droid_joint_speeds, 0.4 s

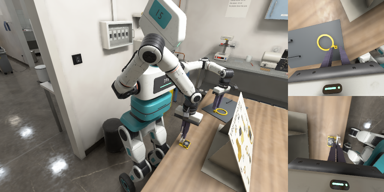R joints 142 3 -139 117 -39 42 144, 348 -54 58, 0 0 -100, -98 -19 0, 4. L joints 77 84 -71 124 -88 95 28, 342 375 58, 0 0 -100, -19 -98 0, 28. Torso joints 348. Base. Camera 612 -618 640, -63 60 -50, 68 74 3

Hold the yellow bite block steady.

[0.06, 0.06, 0.06, -0.01, 0.05, 0.12, -0.05, 0.86, 0.00, 0.02, 0.00, 0.02, 0.00, 0.00, 0.00, 0.78, 0.001, 0.000, 0.000, 0.000]
